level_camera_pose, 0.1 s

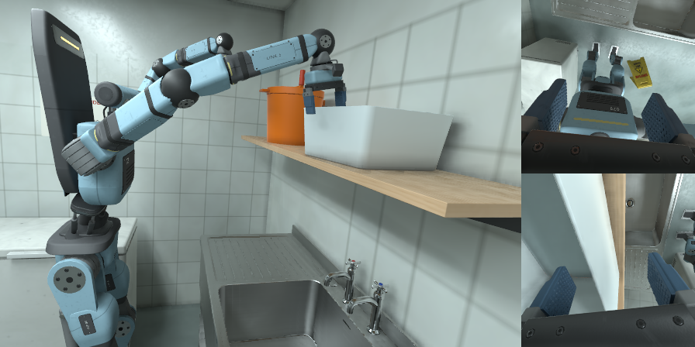R 185 -56 897, 21 97 8, -91 22 -34, 90. L -185 -158 1404, 0 100 0, 25 0 -97, 94. Camera 1620, 1 17 99, 100 -8 0
R546486474521597508409522466090 L454461601500600500525500403094

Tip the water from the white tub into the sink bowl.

R547493475513599505407514465064
